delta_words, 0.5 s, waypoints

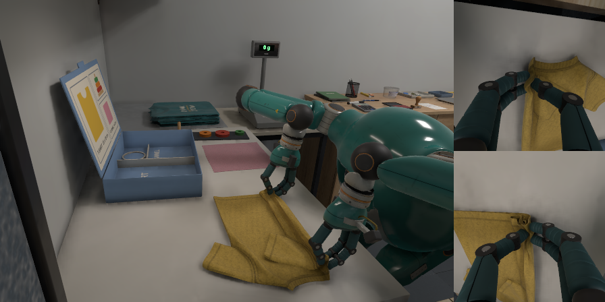R 159 454 748, -21 97 -6, 94 22 25, 1, tips 0 -10 144, 12 8 145, -12 8 145. L 229 452 473, -21 97 -6, -94 -22 -25, 0, tips 0 10 144, 12 -7 145, -12 -8 145. Base. Camera 1243, 2 40 92, 100 -4 0

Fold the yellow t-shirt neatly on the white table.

R right 6 away 1 tipright 2 open 35t500483502i500518502m500518502 L right 5 away 2 tipaway 1 tipright 2 open 37t500518502i500481501m500481501 B500500500
